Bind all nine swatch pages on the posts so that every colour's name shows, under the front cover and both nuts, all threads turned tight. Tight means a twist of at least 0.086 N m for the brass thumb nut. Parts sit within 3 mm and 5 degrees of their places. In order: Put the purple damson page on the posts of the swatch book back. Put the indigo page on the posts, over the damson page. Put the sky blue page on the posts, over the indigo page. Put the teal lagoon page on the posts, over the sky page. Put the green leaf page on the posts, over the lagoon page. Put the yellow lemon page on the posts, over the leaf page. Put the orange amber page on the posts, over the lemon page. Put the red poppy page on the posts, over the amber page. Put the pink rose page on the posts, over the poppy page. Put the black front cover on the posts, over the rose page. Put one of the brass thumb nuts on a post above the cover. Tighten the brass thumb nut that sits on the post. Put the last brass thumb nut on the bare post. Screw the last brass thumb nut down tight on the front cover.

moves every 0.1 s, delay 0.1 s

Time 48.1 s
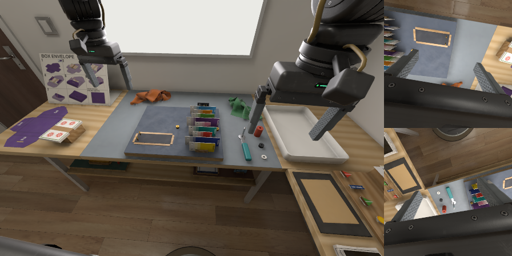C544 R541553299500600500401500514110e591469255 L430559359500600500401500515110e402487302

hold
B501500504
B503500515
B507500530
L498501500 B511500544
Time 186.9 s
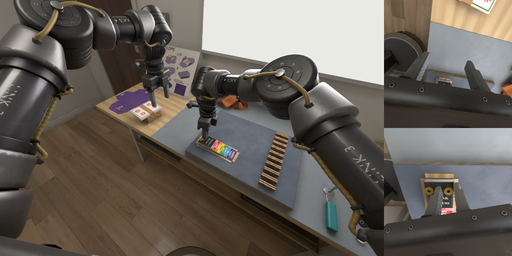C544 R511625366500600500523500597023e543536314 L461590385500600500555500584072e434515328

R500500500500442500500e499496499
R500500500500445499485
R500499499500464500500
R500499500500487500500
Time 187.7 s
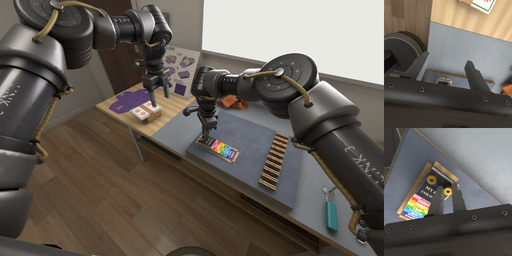C544 R511625366500600500479500598016e543535314 L461590385500600500555500584072e434515328

R500500500500559501500
R500501500500559500500
R500500500500558500500e500506501
R500500499500558500500e500500500
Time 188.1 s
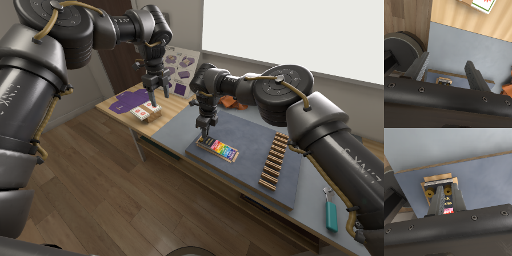C544 R511625366500600500559500581016e543541315 L461590385500600500555500584072e434515328

R500500499500558500500
R500500499500558500500e500501500
R500500500500559500500e501498500
R500500500500558500500e500498500
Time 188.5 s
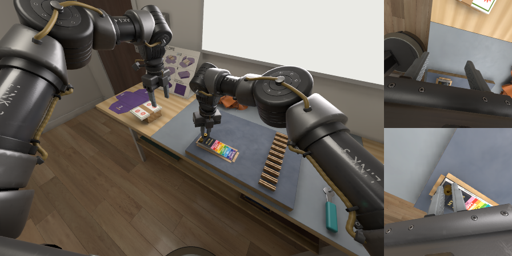C544 R511625366500600500599500512016e543542315 L461590385500600500555500584072e434515328

R500500500500558500500e500499500
R500500500500558500500e500500500
R499500500500558500500e500500500
R499500500500559500500e500500500
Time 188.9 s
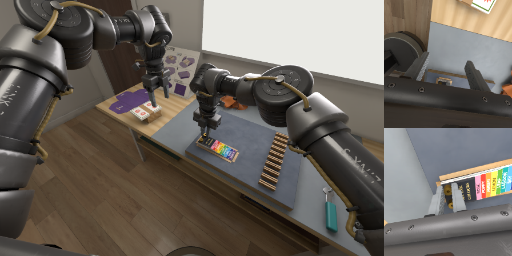C544 R511625366500600500576500435016e543541315 L461590385500600500555500584072e434515328

R499500500500559500500e500499500
R499500500500559500500
R499500500500558500500e502502501
R499500500501559500500e501499500
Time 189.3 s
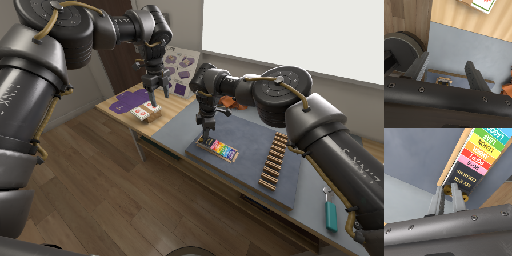C544 R511625366501600500503500400016e543542315 L461590385500600500555500584072e434515328

R499500500501559500500e501499500
R499500501500558500500e502501501
R499500501500558501500e500500500
R499500501501559501500e501499500
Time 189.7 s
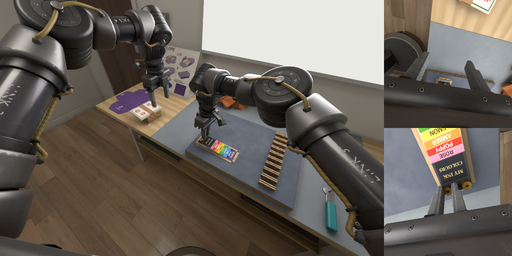C544 R511625366501600500429500430016e543542315 L461590385500600500555500584072e434515328

R500500501501559500500e500501500
R500500500500558500500e501504501
R500500500500558500500
R500500500500556501500
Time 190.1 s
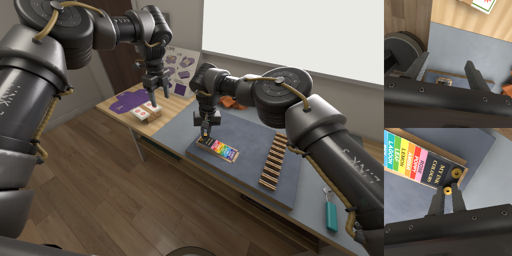C544 R511625366501600500400501505015e543542315 L461590385500600500555500584072e434515328

R500500500500535501500
R500500500500514500500
hold
hold
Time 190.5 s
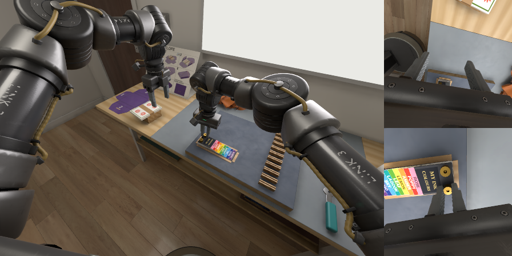C544 R511625366500600500411500546015e542545315 L461590385500600500555500584072e434515328

R500500500500499500510
R500500500500494500508
R500500500500475500500e503492500
R500500500500456500500
R500500500500445500500
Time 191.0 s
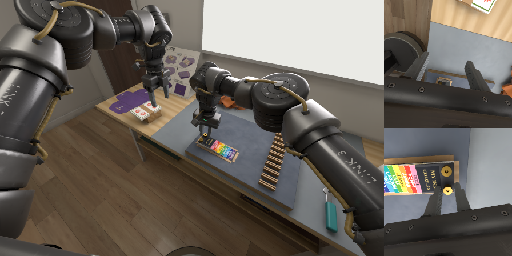C544 R511625366500600500405500533024e543544315 L461590385500600500555500584072e434515328

R500500500500442500500
R500500499500441500500
R500499500500442500500
R500500500500442500500
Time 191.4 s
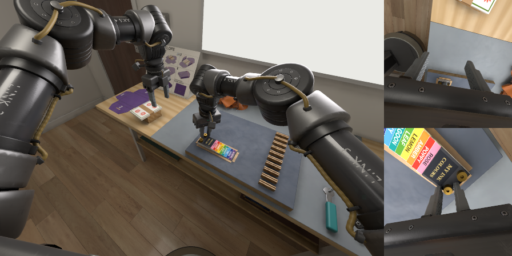C544 R511625366500600500411500455023e543540314 L461590385500600500555500584072e434515328

R500500500500442500500e500494499
R500500499500442500500e502498500
R500499500500443500500e501500500
R500500500500442499500e501501500
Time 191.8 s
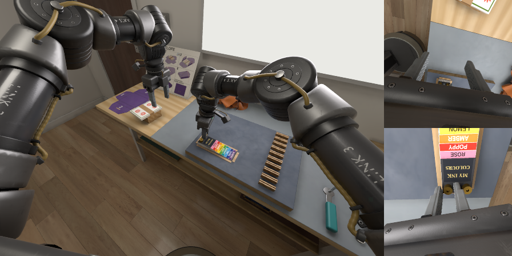C544 R511625366500600500472500404023e543537314 L461590385500600500555500584072e434515328

R500500500500441499500
R500500500500442500500e501499500
R500499500500442500500e501500500
R500500500500442500500e501500500
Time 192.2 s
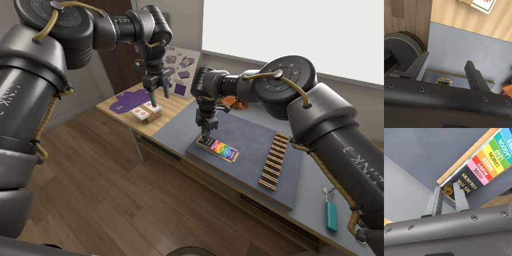C544 R511625366501600500552500414023e543536314 L461590385500600500555500584072e434515328

R501500500500442500500e500500500
R500499500500442500500e501499500
R500500500500442500500e500499500
R500500500500442500500e500499500
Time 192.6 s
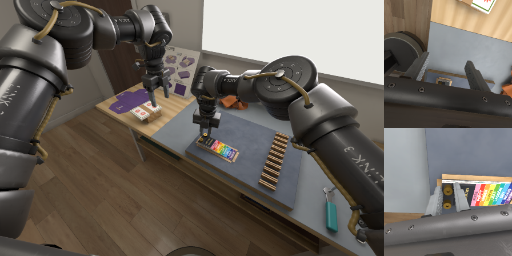C544 R511625366500600500598500480023e543536314 L461590385500600500555500584072e434515328

R500500500500442500500e500500500
R500500500500442500500e501501500
R500500500500442500500e501501500
R500499500500442500500e500500500
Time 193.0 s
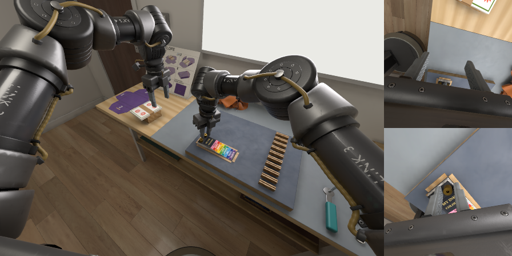C544 R511625366500600500582500558023e543536314 L461590385500600500555500584072e434515328

R500499500500442500500e500499500
R500500499500441500500e500499500
R500500499500442500500e500499500
R500500500500442500500e500500500
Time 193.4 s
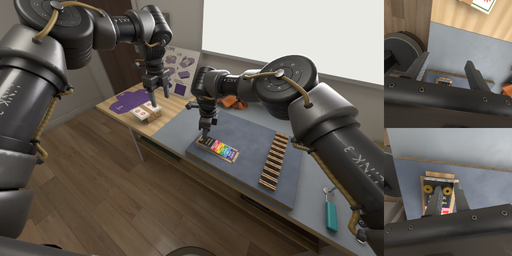C544 R511625366500600500513500599023e543536314 L461590385500600500555500584072e434515328

R500500500500446500485
R500500500500464500500
R500499500500487500500
R500500500500519500500
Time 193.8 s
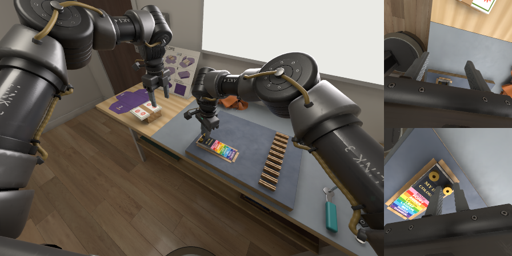C544 R511625366500600500445500584016e543535313 L461590385500600500555500584072e434515328

R500499500500544500500
R500500500500557500500
R500500500500558500500
R500500500500559500500
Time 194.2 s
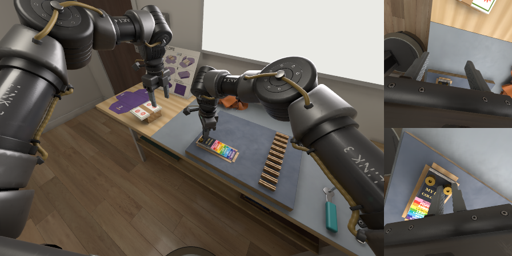C544 R511625366500600500490500599016e543538314 L461590385500600500555500584072e434515328

R500500500500558500500
R499500500501558500500e502504501
R499500500501558500500e501499500
R499499500500558500500e500498500
